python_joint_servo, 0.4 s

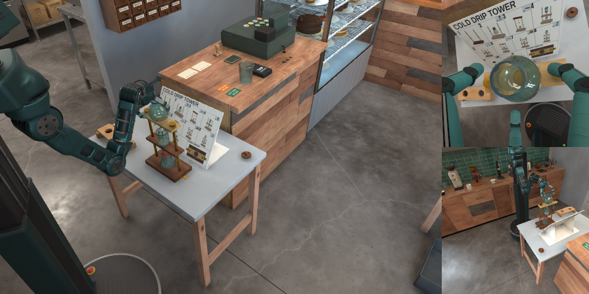R joints -35 23 129 32 -88 148, 428 336 384, 34 39 -86, -10 -89 -44, 108, tips 0 -62 153, 54 31 153, -54 31 153. Torso joints 723. Base. Camera 356 -882 1181, 21 72 -66, 95 -31 -3
arm.servo_j([-0.609, 0.400, 2.246, 0.557, -1.535, 2.579])
arm.gripper.move(0.108)
arm.move_thumb(0.000, -0.062, 0.153)
arm.move_index(0.054, 0.031, 0.153)
arm.move_middle(-0.054, 0.031, 0.153)
torso.move(0.723)
base.move(0.000, 0.000, 0.000)

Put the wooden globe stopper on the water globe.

arm.servo_j([-0.608, 0.420, 2.265, 0.558, -1.570, 2.600])
arm.move_thumb(0.000, -0.063, 0.153)
arm.move_middle(-0.055, 0.032, 0.152)
